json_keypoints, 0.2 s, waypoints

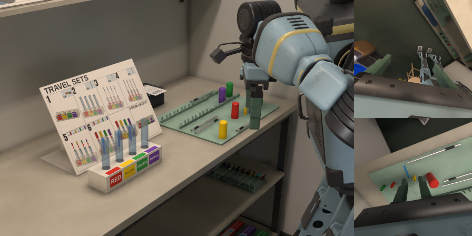R 199 -535 99, -1 0 -100, 64 77 0, 28. L 280 324 381, 0 0 -100, 0 -100 0, 110. Base. Camera 385 1348 807, 5 -92 -40, -100 -6 1
{"right": {"points": [200.3, -534.9, 219.2, 184.2, -553.3, 99.3, 214.7, -516.3, 99.1]}, "left": {"points": [279.6, 323.9, 501.1, 279.7, 259.0, 381.0, 279.6, 389.0, 381.2]}, "base": [0.0, 0.0, 0.000]}

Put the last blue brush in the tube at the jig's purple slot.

{"right": {"points": [180.3, -550.1, 199.2, 165.8, -569.8, 79.3, 192.9, -530.3, 79.1]}, "left": {"points": [279.9, 323.8, 501.1, 279.9, 259.0, 381.0, 279.9, 389.0, 381.2]}, "base": [0.1, 0.0, 0.000]}
